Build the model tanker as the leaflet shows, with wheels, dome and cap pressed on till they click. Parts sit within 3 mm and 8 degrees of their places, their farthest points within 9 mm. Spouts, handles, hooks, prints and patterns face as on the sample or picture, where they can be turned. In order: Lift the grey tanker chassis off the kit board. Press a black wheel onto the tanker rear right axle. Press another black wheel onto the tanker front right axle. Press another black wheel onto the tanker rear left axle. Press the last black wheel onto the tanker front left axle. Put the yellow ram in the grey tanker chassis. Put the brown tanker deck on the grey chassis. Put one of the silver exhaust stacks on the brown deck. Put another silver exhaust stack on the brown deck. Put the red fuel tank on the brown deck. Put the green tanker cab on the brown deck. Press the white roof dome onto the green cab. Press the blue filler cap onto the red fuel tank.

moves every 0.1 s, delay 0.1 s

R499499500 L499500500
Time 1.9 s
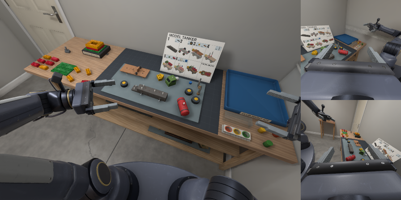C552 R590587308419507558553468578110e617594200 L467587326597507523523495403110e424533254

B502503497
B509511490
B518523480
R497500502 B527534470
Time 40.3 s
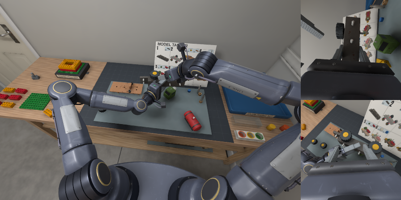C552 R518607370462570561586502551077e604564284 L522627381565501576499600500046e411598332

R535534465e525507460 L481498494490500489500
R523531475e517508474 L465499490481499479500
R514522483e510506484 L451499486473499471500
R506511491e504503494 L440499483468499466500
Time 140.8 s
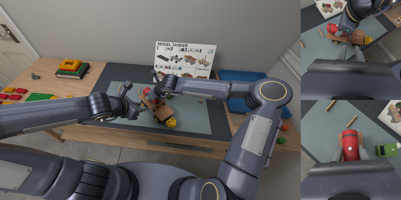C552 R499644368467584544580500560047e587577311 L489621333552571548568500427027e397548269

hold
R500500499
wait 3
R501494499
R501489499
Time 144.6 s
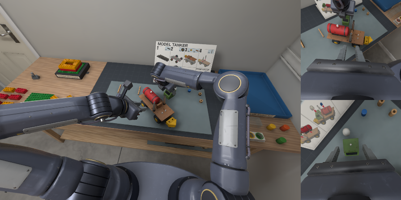C552 R530655387536589528561500421074e564579320 L489621333552571548568500427027e397549269

R503509501
R501504500
hold
hold
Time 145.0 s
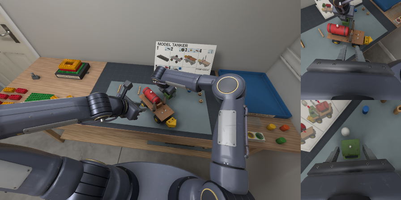C552 R531660388536589528561500421074e565582321 L489621333552571548568500427027e397549268

R500499499500500500460
R500499499500500500460
R500499499500500500460
hold
R501499499500500500460
R500499499500500500460
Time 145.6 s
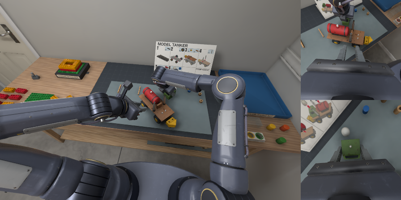C552 R531660388536589528561500421050e565582321 L489621333552571548568500427027e397549269

R500499499500500500490
R500499499500500500490
R501499499501500500490
hold
hold
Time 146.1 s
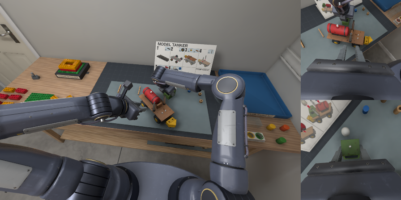C552 R531660388536589528561500421049e564582321 L489621333552571548568500427027e397549268

hold
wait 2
R501494499
R502488498500498500500
R508476495500492500500
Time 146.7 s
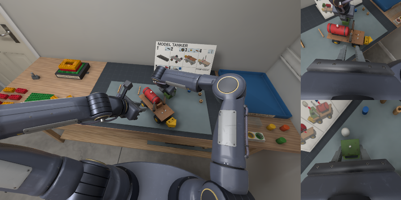C552 R531659388536589528561500421049e565581321 L489621333552571548568500427027e397549268

R516465492500486500500
R526455488500477501500
R531452483500471501500
R530454474500466500500
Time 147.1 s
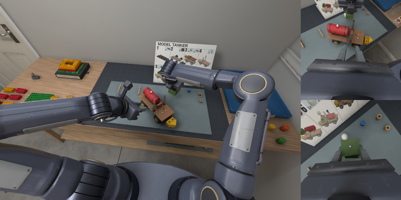C552 R539644384528589536579500439049e575572314 L489621333552571548568500427027e397549268

R519463466500466499500
R504477454499465499500e538479451
R491489443499465500500e532483452 L500499499
R482497437499464500500e526486454
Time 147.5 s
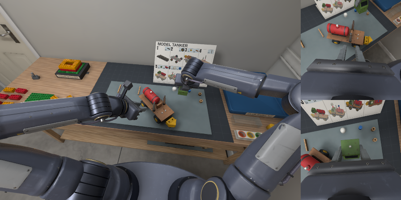C552 R544631369508589545598500483049e593560293 L489621333552571548568500427027e397549269

R474501439500464500500e519490462
R463508454500465500500
R453514469499466501500
R450519485499470501500
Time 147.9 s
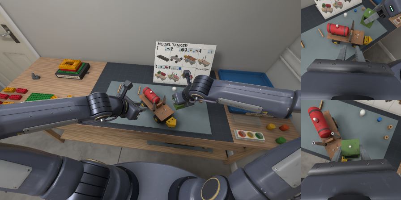C552 R532633348486589544595499532049e600556279 L489621334552571548568500427027e397549269

R453520493499475501500
R468517498500484500500
R485511499500493500500
R495505498
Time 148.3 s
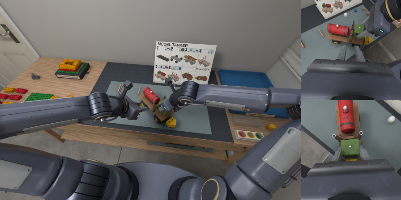C552 R516640346473589537581500559049e599564291 L489621334552571548568500427027e397548269

hold
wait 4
R500500500500499500500
hold
hold
